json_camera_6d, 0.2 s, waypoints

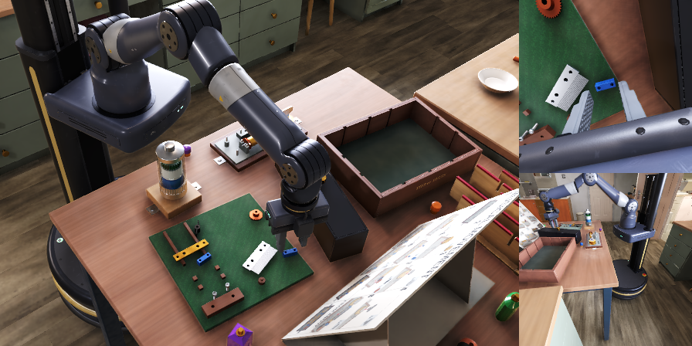R 65 140 1063, -6 69 72, 94 -20 27, 38. Base. Camera 1745, 5 -70 -72
{"arm": {"position": [0.065, 0.140, 1.063], "rotation": [-0.327, -0.694, 0.642, 0.943, -0.199, 0.266], "gripper": 0.038}, "base": [0.000, 0.000, 0.000]}

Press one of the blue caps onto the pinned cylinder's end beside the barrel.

{"arm": {"position": [0.066, 0.143, 1.066], "rotation": [-0.325, -0.692, 0.644, 0.944, -0.198, 0.263], "gripper": 0.038}, "base": [0.000, 0.000, 0.000]}
